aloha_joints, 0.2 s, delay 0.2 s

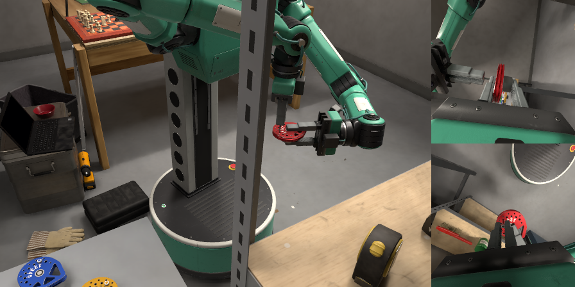R joints -49 141 54 122 112 -69 34, 474 -176 172, 1 -1 -100, -57 82 -1, 8. L joints 48 10 -56 80 -50 76 -168, 486 -145 116, -61 -79 -1, 1 0 -100, 32. Torso joints 550. Camera 980 -821 666, -62 53 -58, 65 76 0
[0.844, 0.169, -0.970, 1.399, -0.865, 1.319, -2.926, 0.29, -0.863, 2.463, 0.940, 2.123, 1.960, -1.199, 0.598, 0.07, 0.550]

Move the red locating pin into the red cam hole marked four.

[0.844, 0.169, -0.970, 1.399, -0.864, 1.319, -2.926, 0.00, -0.869, 2.464, 0.935, 2.125, 1.952, -1.191, 0.600, 0.00, 0.550]
